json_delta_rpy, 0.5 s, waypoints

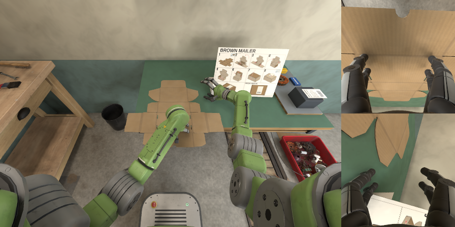R 763 -234 71, 73 54 -41, 27 31 91, 100, tips 18 -58 147, 18 58 147, -18 58 147, -18 -58 147. L 484 -25 28, 32 1 -95, -1 100 1, 126, tips 18 74 146, 18 -74 147, -18 -74 147, -18 74 147. Base. Head 0 54. Camera 107 -2 706, 58 0 -81, 0 -100 0

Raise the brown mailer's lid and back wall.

{"right": {"position": {"x": 4.8, "y": 13.9, "z": -0.1}, "rotation": {"roll": 0.0, "pitch": 0.1, "yaw": 0.0}, "index": {"index_x": 0.0, "index_y": 0.8, "index_z": 0.3}, "middle": {"middle_x": 0.0, "middle_y": 0.3, "middle_z": 0.0}, "ring": {"ring_x": 0.0, "ring_y": -0.2, "ring_z": 0.0}}, "left": {"position": {"x": -1.4, "y": 0.1, "z": -16.4}, "rotation": {"roll": -0.1, "pitch": -0.1, "yaw": 0.0}, "thumb": {"thumb_x": -0.1, "thumb_y": 0.0, "thumb_z": 0.0}, "ring": {"ring_x": 0.0, "ring_y": 0.1, "ring_z": 0.0}}, "base": {"forward": 0.0, "left": 0.1, "turn_left": 0.0}}
